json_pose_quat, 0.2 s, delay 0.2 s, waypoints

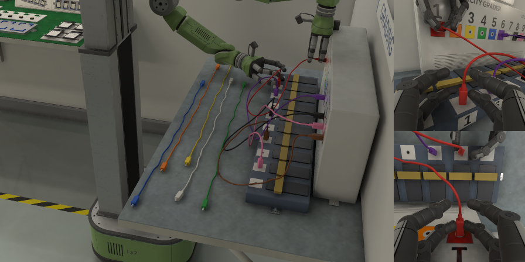R 605 54 168, -4 0 -100, -3 100 0, 23, tips 19 -19 147, 18 20 147, -18 11 145, -18 -10 145. L 490 69 73, 87 -50 -1, -50 -87 3, 28, tips 18 22 147, 18 -22 147, -18 -22 146, -18 22 146. Base. Camera 535 -1454 816, -18 81 -55, 97 23 2
{"right": {"position": [0.605, 0.054, 0.168], "rotation": [0.019, 0.014, -1.000, -0.002], "gripper": 0.023, "thumb": [0.019, -0.019, 0.147], "index": [0.018, 0.020, 0.147], "middle": [-0.018, 0.011, 0.145], "ring": [-0.018, -0.010, 0.145]}, "left": {"position": [0.490, 0.069, 0.073], "rotation": [0.191, 0.691, -0.172, 0.676], "gripper": 0.028, "thumb": [0.018, 0.022, 0.147], "index": [0.018, -0.022, 0.147], "middle": [-0.018, -0.022, 0.146], "ring": [-0.018, 0.022, 0.146]}, "base": [0.000, 0.000, 0.000]}

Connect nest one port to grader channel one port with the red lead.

{"right": {"position": [0.605, 0.055, 0.168], "rotation": [0.019, 0.014, -1.000, 0.002], "index": [0.018, 0.019, 0.146], "middle": [-0.018, -0.005, 0.136], "ring": [-0.018, 0.005, 0.136]}, "left": {"position": [0.485, 0.072, 0.075], "gripper": 0.029, "middle": [-0.018, -0.022, 0.147]}}
